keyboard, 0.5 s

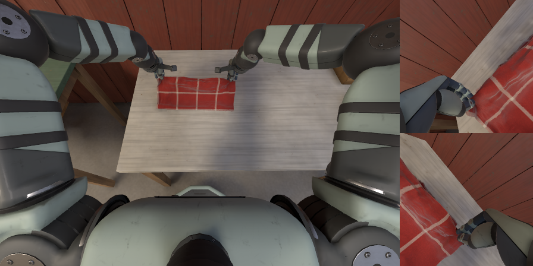R 132 486 499, 0 100 -1, 3 1 100, 0, tips 11 34 104, 20 40 105, 3 40 105, -11 38 102. L -164 483 503, 0 100 0, 7 0 -100, 0, tips 13 -36 103, 18 -47 105, 4 -46 104, -11 -42 102. Base. Head 0 64. Camera 1401, 0 90 44, 100 0 0

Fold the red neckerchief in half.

R> a1 f36 w31 q1 L> d1 f36 w33 e1
